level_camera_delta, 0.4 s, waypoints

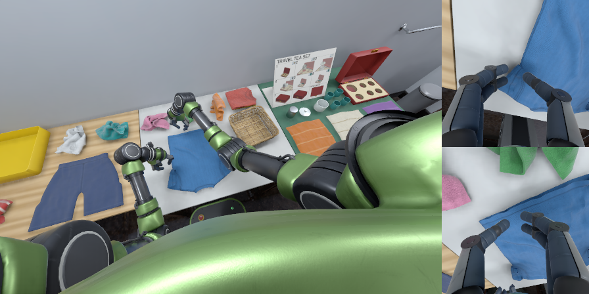R -234 756 500, 0 100 0, 100 0 -3, 18, tips 0 -18 145, 12 17 147, -12 17 147. L -292 750 261, -1 100 1, 88 0 48, 24, tips 0 21 145, 12 -20 147, -12 -20 146. Base. Camera 1621, 0 90 44, 100 0 0

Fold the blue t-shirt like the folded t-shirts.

R415533467500465500500t500500500i500500500m500500500 L529533425499525499501t500500500i500500500m500499501 B500500500
